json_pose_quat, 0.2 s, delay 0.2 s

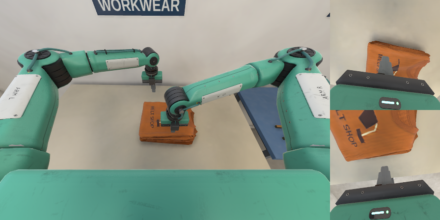R 375 -39 199, 0 0 -100, 1 -100 0, 0. L 649 71 202, 0 0 -100, 1 -100 0, 0. Base. Head 0 53. Camera 131 0 678, 60 0 -80, 0 -100 0
{"right": {"position": [0.375, -0.039, 0.199], "rotation": [0.001, 1.000, 0.007, -0.001], "gripper": 0.000}, "left": {"position": [0.649, 0.071, 0.202], "rotation": [0.001, 1.000, 0.005, 0.001], "gripper": 0.000}, "base": [0.000, 0.000, 0.000], "head": [0.000, 0.919]}

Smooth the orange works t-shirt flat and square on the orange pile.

{"right": {"position": [0.363, -0.087, 0.211], "rotation": [0.004, 1.000, 0.006, -0.003]}, "left": {"position": [0.651, 0.053, 0.214], "rotation": [0.002, 1.000, 0.005, 0.001]}, "head": [0.000, 0.918]}
